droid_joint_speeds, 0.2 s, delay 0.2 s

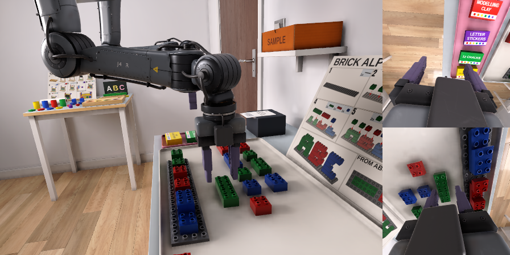R joints -4 -3 15 91 29 -86 41, 370 -360 822, -1 0 -100, -100 -9 1, 44. L joints -15 6 -21 110 3 -94 19, 320 140 881, 0 0 -100, 0 -100 0, 94. Torso joints 586. Base. Camera 323 -821 1062, -2 96 -28, 100 0 -7

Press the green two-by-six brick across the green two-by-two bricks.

[0.01, -0.01, 0.00, -0.02, 0.00, 0.02, 0.00, 0.53, 0.00, 0.00, 0.00, 0.00, 0.00, 0.00, 0.00, 0.00, 0.000, 0.000, 0.000, 0.00]
